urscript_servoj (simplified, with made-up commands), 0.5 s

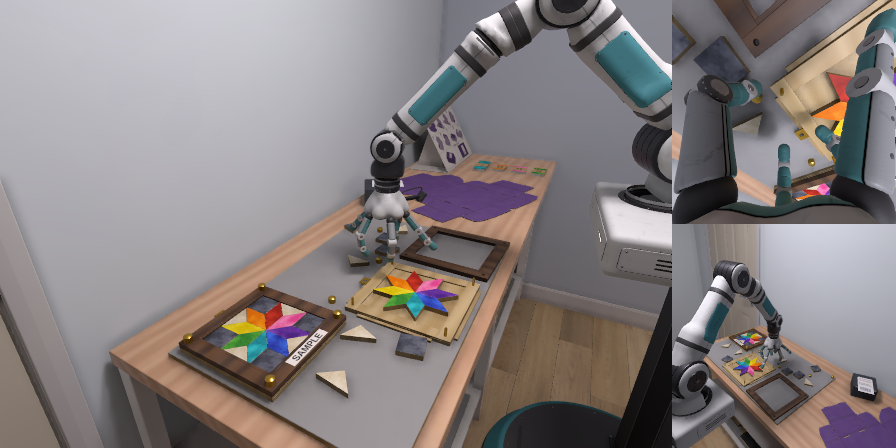R joints -12 36 101 1 43 -75, 594 118 79, 0 1 -100, 7 100 1, 88, tips 0 -52 147, 109 -35 132, 30 42 146, -30 42 147, -113 -37 129. Torso joints 693. Base. Camera 296 937 520, 43 -81 -40, -89 -46 -3
servoj([-0.2107, 0.6362, 1.7578, 0.0142, 0.7443, -1.3010])
rq_move(113)
set_thumb([0.000, -0.052, 0.147])
set_index([0.109, -0.035, 0.132])
set_middle([0.030, 0.042, 0.146])
set_ring([-0.030, 0.042, 0.147])
set_little([-0.113, -0.037, 0.129])
set_torso([0.693])
set_base([0.000, 0.000, 0.0000])

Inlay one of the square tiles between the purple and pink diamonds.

servoj([-0.0459, 0.6900, 1.6918, -0.0008, 0.7569, -1.3593])
rq_move(111)
set_thumb([0.000, -0.053, 0.147])
set_index([0.113, -0.036, 0.129])
set_middle([0.031, 0.043, 0.146])
set_ring([-0.031, 0.043, 0.147])
set_little([-0.114, -0.037, 0.129])
